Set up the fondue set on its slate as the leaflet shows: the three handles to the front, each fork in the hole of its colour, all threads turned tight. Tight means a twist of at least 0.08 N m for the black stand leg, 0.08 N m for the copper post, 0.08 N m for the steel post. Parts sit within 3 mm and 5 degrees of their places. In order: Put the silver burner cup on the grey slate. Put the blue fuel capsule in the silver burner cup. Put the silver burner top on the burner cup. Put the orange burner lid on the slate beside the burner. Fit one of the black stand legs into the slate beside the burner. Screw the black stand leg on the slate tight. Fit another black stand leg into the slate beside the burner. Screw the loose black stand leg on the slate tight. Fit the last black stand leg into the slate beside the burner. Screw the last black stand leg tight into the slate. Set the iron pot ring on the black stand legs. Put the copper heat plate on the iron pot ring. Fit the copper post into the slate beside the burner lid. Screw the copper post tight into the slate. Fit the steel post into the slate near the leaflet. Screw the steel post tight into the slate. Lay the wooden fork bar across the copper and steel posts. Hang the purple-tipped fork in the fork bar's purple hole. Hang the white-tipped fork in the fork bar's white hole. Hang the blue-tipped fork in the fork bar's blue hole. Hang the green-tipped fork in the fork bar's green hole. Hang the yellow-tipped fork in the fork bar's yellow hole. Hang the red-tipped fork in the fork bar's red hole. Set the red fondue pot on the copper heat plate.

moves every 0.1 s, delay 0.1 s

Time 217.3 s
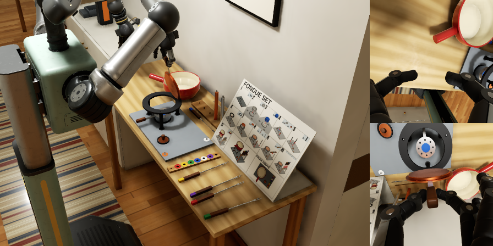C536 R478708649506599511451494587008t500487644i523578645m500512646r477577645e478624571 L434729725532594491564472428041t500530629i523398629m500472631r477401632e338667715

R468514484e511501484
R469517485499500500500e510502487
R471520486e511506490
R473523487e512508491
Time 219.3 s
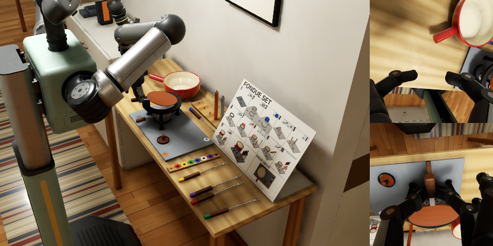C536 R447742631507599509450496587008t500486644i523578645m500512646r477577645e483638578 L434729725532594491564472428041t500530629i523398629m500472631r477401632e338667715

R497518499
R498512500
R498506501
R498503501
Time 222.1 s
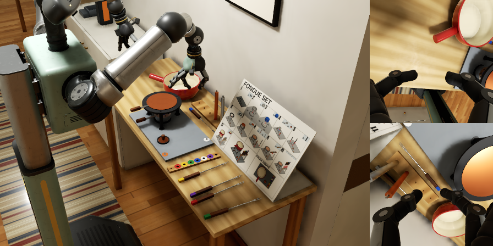C536 R510731641501600501400501499028t500476645i523602629m500522646r477600631e484633573 L434729724532594491564472428041t500530629i523398629m500472631r477401632e338667715

R552492509499481500500e499528523
R537500507499489499500e500527517
R521508505e503522509
R508508502e506512499
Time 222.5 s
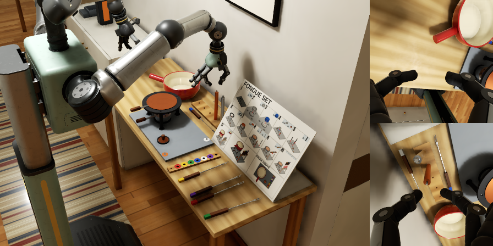C536 R529729645499600500403499475028t500476645i523602629m500522646r477600631e481644585 L434729725532594491564472428041t500530629i523398629m500472631r477401632e338667715

Re507504494
hold
R499500502
hold
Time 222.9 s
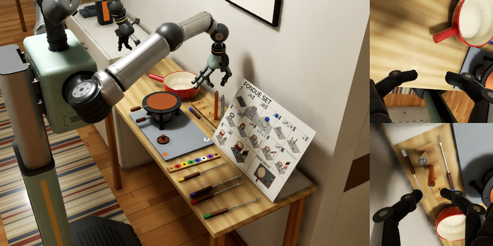C536 R531730645500600500403500475028t500476645i523602629m500522646r477600631e481648587 L434729724532594491564472428041t500530629i523398629m500472631r477401632e338667715

hold
R498514501501500500500
R498526501e515516491
R499529501
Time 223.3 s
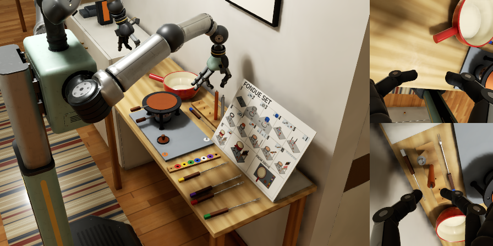C536 R530734645500600500403500475028t500476645i523602629m500522646r477600631e482649586 L433729724532594491564472428041t500530629i523398629m500472631r477401632e338667715

R499524501
R498514501
R498504501
hold
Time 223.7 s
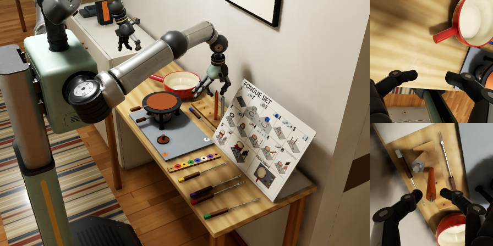C536 R530742645500600500403500475028t500476645i523602629m500522646r477600631e484655586 L434729724532594491564472428041t500530629i523398629m500472631r477401632e338667715

hold
Rt500501500r500502498
Rt500504500m500496500
hold
Rt500504500
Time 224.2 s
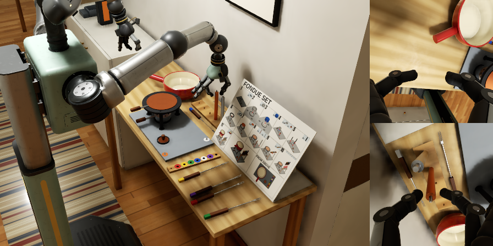C536 R530742645500600501403500475027t500477645i523602629m500522646r477600632e484655586 L434729724532594491564472428041t500530629i523398629m500472631r477401632e338667715

Rt500504500m500496500r500503497
Rt500504500m500496500
Rt500504500
Rt500504500m500496500
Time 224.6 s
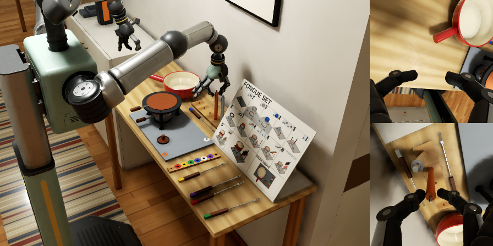C536 R530742645500600501403500475017t500482645i523602629m500516646r477599632e484655586 L434729724532594491564472428041t500530629i523398629m500472631r477401632e338667715

Rt500504500m500496500
Rt500499500m500501500
Rt500504498i500499502m500493497r500503498
Rt500509496i500496503m500485494r500499500
R499499501t500513494i500494505m500480491r500496503
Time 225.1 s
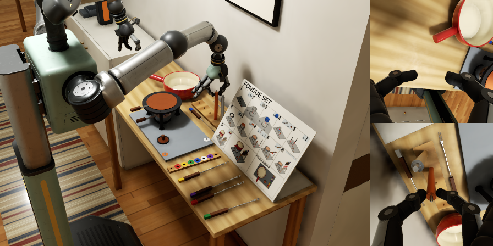C536 R530742645500600501403500475013t500484645i523602629m500514646r477600632e484655586 L434729724532594491564472428041t500530629i523398629m500472631r477401632e338667715

R499492501i500494505m500482492r500494505
R498485500t500513495i500494505m500482492r500494505
R492484498i500493505r500493505
R484486494i500493505r500494504
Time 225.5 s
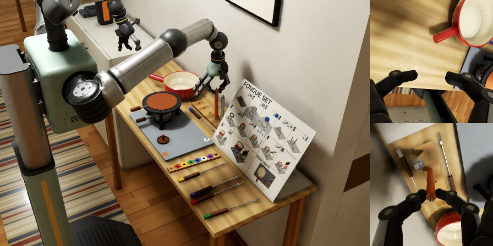C536 R530738645500600501403500475010t500485644i523595635m500513646r477594637e484653586 L434729724532594491564472428041t500530629i523398629m500472631r477401632e338667715

R469492486i500493504r500495503
R455497481i500493504r500495503
R448499478i500493504r500494503
R446500477i500493504r500495503
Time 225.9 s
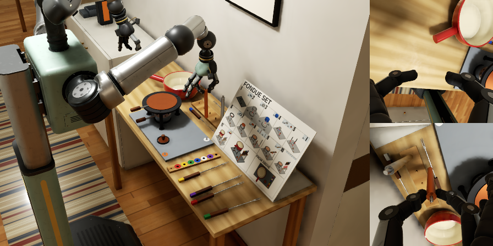C536 R515735638501600501403501475010t500485644i523586641m500513646r477587641e490644574 L434729724532594491564472428041t500530629i523398629m500472631r477401632e338667715

R453500482i500493504r500495502
R465501487i500494503r500495502
R481501493
R493501498r500496502
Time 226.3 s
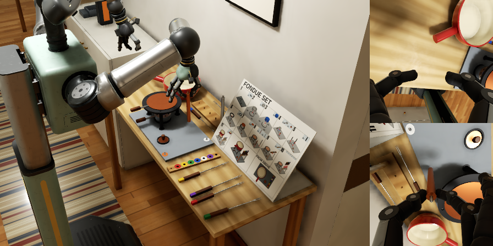C536 R498735630501600501403501475010t500485644i523579645m500513646r477580644e494641562 L433729724532594491564472428041t500530629i523398629m500472631r477401632e338667715

hold
hold
hold
hold
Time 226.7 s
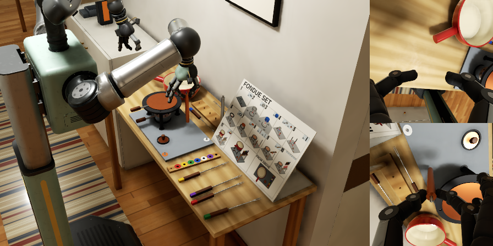C536 R498735630500600501403500475010t500485644i523578645m500513646r477578645e494641562 L434729724532594491564472428041t500530629i523398629m500472631r477401632e338667715

B500500497
B501499485
B501499468
B502499452
B502498441
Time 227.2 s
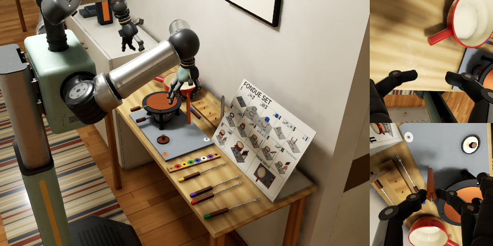C536 R500735625500600500402500479010t500485644i523578645m500513646r477577645e494641557 L441729722532594489560471426041t500530629i523398629m500472631r477401632e345667717

B502498435
B502498434
B502498440
B502498451
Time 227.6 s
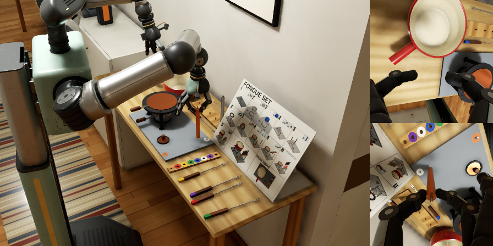C536 R509736603500600500400500496010t500485644i523578645m500513646r477577645e490641535 L466729709529594485547472417041t500530629i523398629m500472631r477401632e374667720

B502499465
B501500482
hold
hold
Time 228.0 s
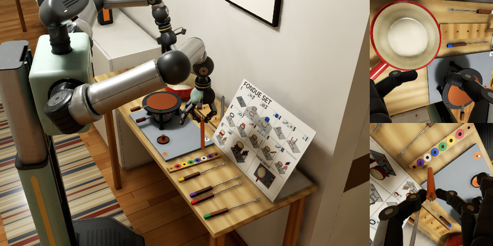C536 R513736585500600500400500509010t500485644i523578645m500513646r477577645e487641522 L485729696527595481536472411041t500530629i523398629m500472631r477401632e391667719

hold
hold
hold
hold
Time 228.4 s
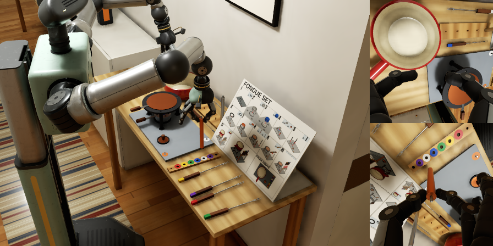C536 R512735586500600500400500509010t500485644i523578645m500513646r477577645e486641521 L483729696527594481536472411041t500530629i523398629m500472631r477401632e390667719

hold
hold
hold
R489500500500488500500
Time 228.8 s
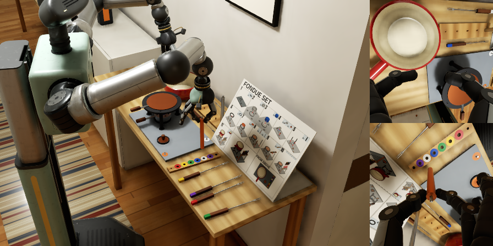C536 R512735585500600500400500509010t500485644i523578645m500513646r477577645e486641521 L484729696527594481536472411041t500530629i523398629m500472631r477401632e390667719

R481499499500474500500
R479498499500462499500
R480499500499453499500
R482500500499450500500e494487494
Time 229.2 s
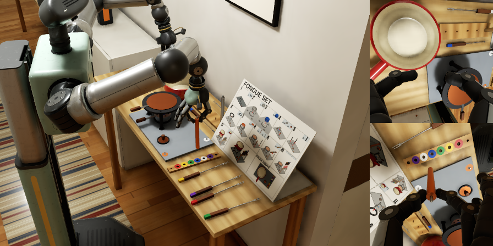C536 R508735585500600501401500483010t500485644i523578645m500513646r477577645e485638519 L484729696527594481536472411041t500530629i523398629m500472631r477401632e390667719

R483499500499449500500e493486494
R484499500500449500500e493488493
R483500500500449500500
R483499500500448500500
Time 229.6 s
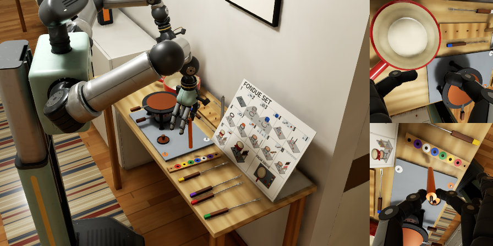C536 R500735584500600500447500415010t500485644i523578645m500513646r477577645e482632520 L484729696527594481536472411041t500530629i523398629m500472631r477401632e390667719

R483499500499448499500
R483499500499448499500
R483499500500449500500e491487495
R483499500500449500500
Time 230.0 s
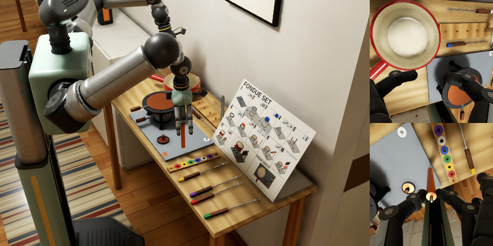C536 R494734584501600500514500401010t500485644i523578645m500513646r477577645e479627520 L484729696527594481536472411041t500530629i523398629m500472631r477401632e390667719

R484499500499449500500
R483499499499448500500
R483499500500449500500
R481499500500451500500
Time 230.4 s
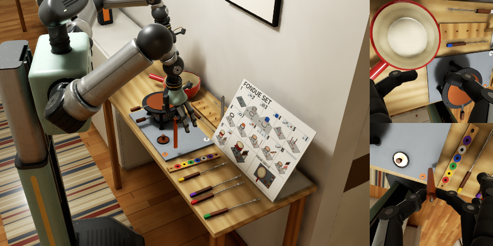C536 R486734583500600500585500447010t500485644i523578645m500513646r477577645e474621522 L484729696527594481536472411041t500530629i523398629m500472631r477401632e390667719

R480500499500456499500
R481505500500470500500e495494497
R484509500500484500500e499499498
R491508500500494500500
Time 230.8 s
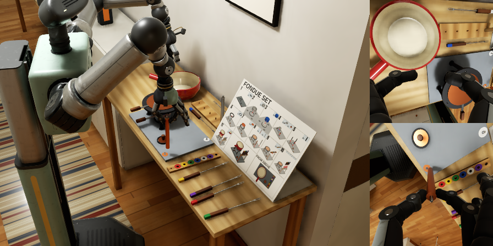C536 R478734582500600500600500506010t500485644i523578645m500513646r477577645e470617523 L484729696527594481536472411041t500530629i523398629m500472631r477401632e390667719

hold
R499501501
hold
L498501501
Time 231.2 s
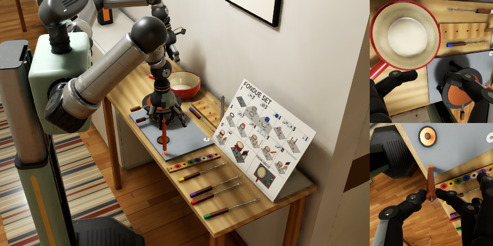C536 R476736582500600500599500512010t500485644i523578645m500513646r477577645e471617524 L484729696527594481536472411041t500530629i523398629m500472631r477401632e390667719

R498502501499500499500
R498504501
R497506500499500499500
R498506500
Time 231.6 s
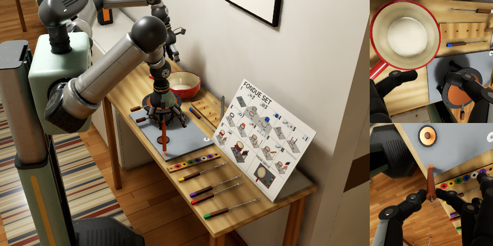C536 R476737582501600500599499512010t500485644i523578645m500513646r477577645e471617525 L484729696527594481536472411041t500530629i523398629m500472631r477401632e390667719

R498506500500500499500
R498506501500500499500
R498506501499500499500
R499506501
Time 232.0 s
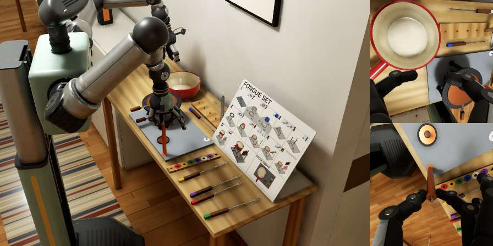C536 R475740581502600499599498512010t500485644i523578645m500513646r477577645e472618526 L484729696527594481536472411041t500530629i523398629m500472631r477401632e390667719

R499506501
R498505501
R498500500
hold
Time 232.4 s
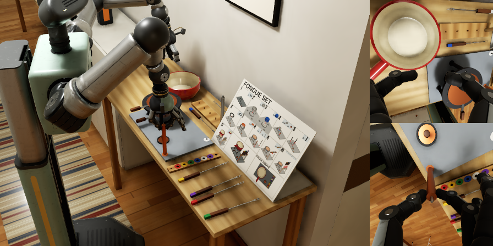C536 R475741582503600499599497512010t500486644i523578645m500513646r477577645e472619527 L484729696527594481536472411041t500530629i523398629m500472631r477401632e390667719

hold
hold
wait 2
R498501500500511500500m500480491
R498501500501524500500
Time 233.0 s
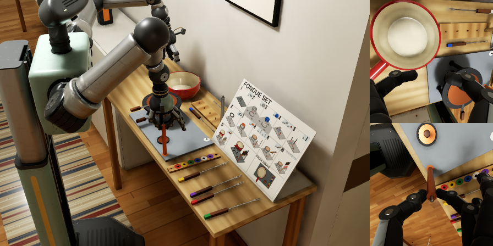C536 R475741581503600499599498512010t500486644i523578645m500513646r477577645e472619527 L484729696527594481536472411041t500530629i523398629m500472631r477401632e390667719

R499501500501539500500
R499501500501550500500e508508486
R498501500501557499500
R499501499501558499500
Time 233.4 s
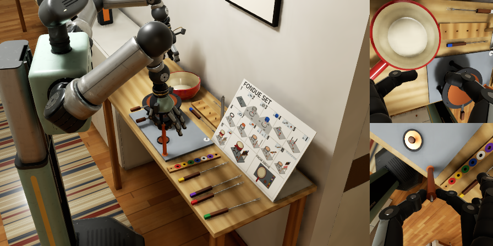C536 R475741582502600499591498460010t500485644i523578645m500513646r477577645e474622525 L484729696527594481536472411041t500530629i523398629m500472631r477401632e390667719

R499501499502558499500
R499501499502558499500e508509486
R499501499501557500500t500512495m500483492
R499501499501557500500
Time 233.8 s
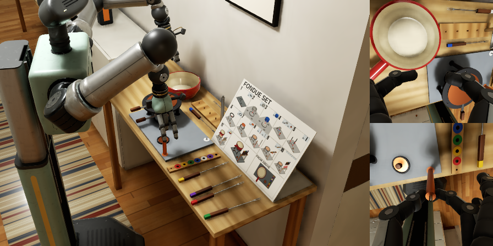C536 R475741582503600499529499404010t500484644i523578645m500512646r477577645e478626523 L484729696527594481536472411041t500530629i523398629m500472631r477401632e390667719

R499501499501558500500m500485493e507510486
R499501499501558499500
R499501499501558499500
R499501499501558500500e507511487
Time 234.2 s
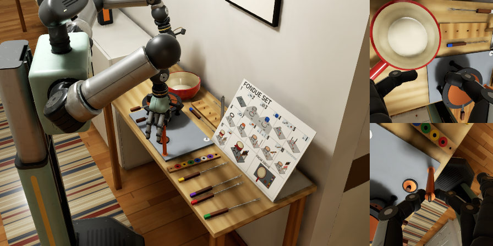C536 R475741582502600499457500410010t500484645i523578645m500511645r477577645e480630522 L484729696527594481536472411041t500530629i523398629m500472631r477401632e390667719

R499501498501558500500
R499501498501559499500
R499501498501557499500e506509488
R498501498501557500500
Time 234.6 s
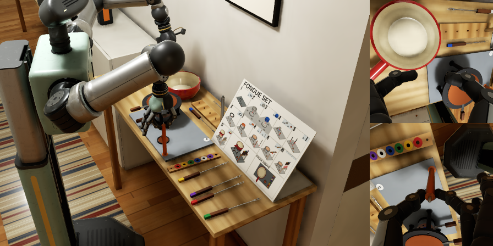C536 R475741582503600499401503485010t500484645i523578645m500511645r477577645e483634521 L484729696527594481536472411041t500530629i523398629m500472631r477401632e390667719

R498501497501558500500t500514494m500484492
R498501497501558500500e505510487
R498501497501557500500
R497501498501557500500t500514494m500481491
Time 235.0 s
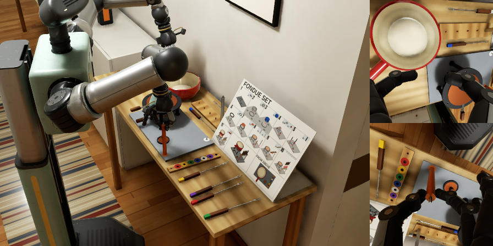C536 R475741582503600499423502564010t500485644i523578645m500513646r477577645e485638520 L484729696527594481536472411041t500530629i523398629m500472631r477401632e390667719

R497501498501557500500t500514494m500479490e504509489
R497501498501557500500
R496501499501557500500e499498491
R497501499501555500500e498496491
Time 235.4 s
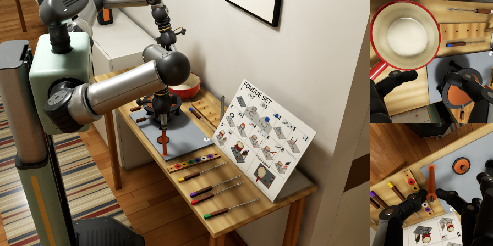C536 R476741582503600499498501600010t500486644i523578645m500514646r477577645e487641519 L484729696527594481536472411041t500530629i523398629m500472631r477401632e390667719

R497501500501545500500
R497501500501532500500
R497501500500517500500
hold
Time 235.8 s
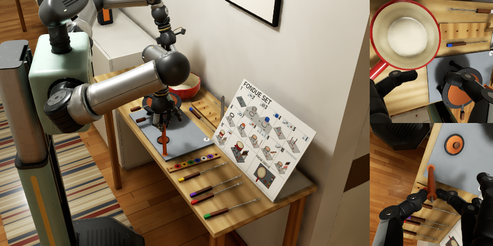C536 R476741582503600499560499580010t500486644i523578645m500514646r477577645e487641519 L484729696527594481536472411041t500530629i523398629m500472631r477401632e390667719

L498501501
hold
Rt500509496m500484493
Rt500503499m500494498
R498500500500498500500t500499500m500500501
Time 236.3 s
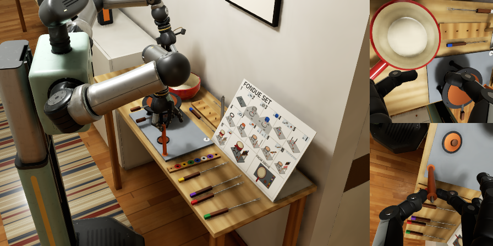C536 R476741582503600499564499577010t500486644i523578645m500514646r477577645e487641519 L484729696527594481536472411041t500530629i523398629m500472631r477401632e390667719

R498501501500489502500m500501500
R499502502500477503500t500499500e499498488
R499502502500461502500t500499500
R499500502500448500500t500497500m500500499
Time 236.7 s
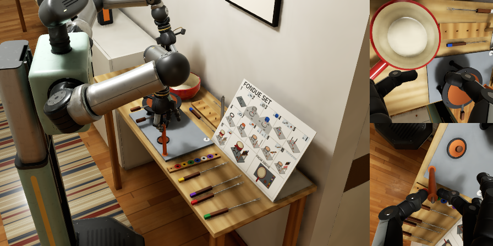C536 R475741582500600500543500590014t500485644i523578645m500517646r477577645e486641518 L484729696527594481536472411041t500530629i523398629m500472631r477401632e390667719

R498500501500443500500e496492493
R499500501499441500500
R499500501500442500500
R499500501500442500500e496492492
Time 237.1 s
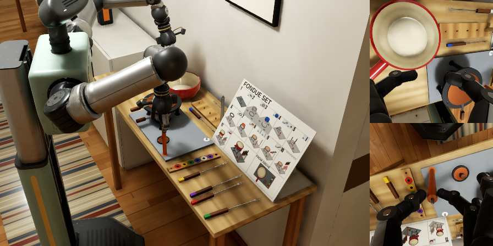C536 R475741582500600499460501591017t500482644i523578645m500517646r477577645e485637519 L484729696527594481536472411041t500530629i523398629m500472631r477401632e390667719

R499501500500441499500i500508496r500508496
R498501501500441499500t500499501i500515491m500501501r500514492e495490494
R498501501500441500500t500498501i500516490r500514492
R499500501499442500500i500515490m500501501r500513491
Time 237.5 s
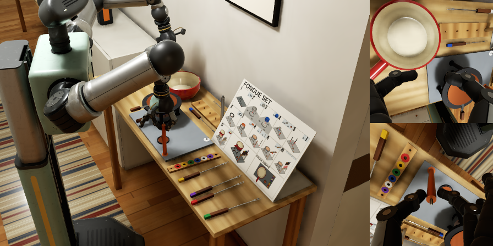C536 R475741582500600500407500537017t500482644i523584642m500517646r477583643e482633520 L484729696527594481536472411041t500530629i523398629m500472631r477401632e390667719

R499500501500441500500i500512492r500512492e494491494
R499501500500441500500i500508494r500510493
R499500501500442499500t500499500r500507495
R499500501500442499500i500502498e494491495
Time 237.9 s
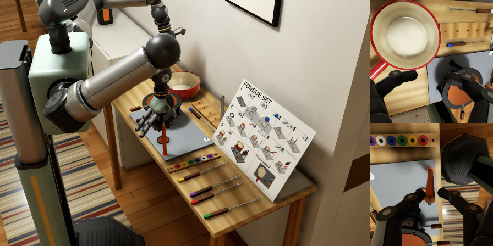C536 R475741581500600499418499443020t500480645i523601631m500518647r477600631e480629521 L484729696527594481536472411041t500530629i523398629m500472631r477401632e390667719

R499501501500441500500r500501499
R499501501499441500500r500501499e494491496
R500500501500441500500
R500500501500440500500e493490496
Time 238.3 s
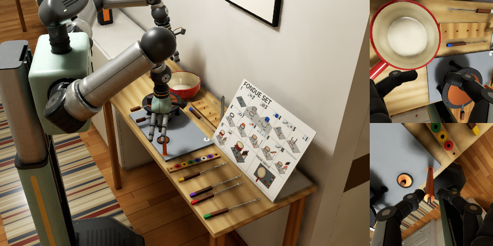C536 R475741581500600499492499400021t500480645i523602629m500518647r477601631e477625524 L484729696527594481536472411041t500530629i523398629m500472631r477401632e390667719

R499500501500441500500r500502498
R499500501500441499500
R499501501500441499500e493491499
R499501502500443500500
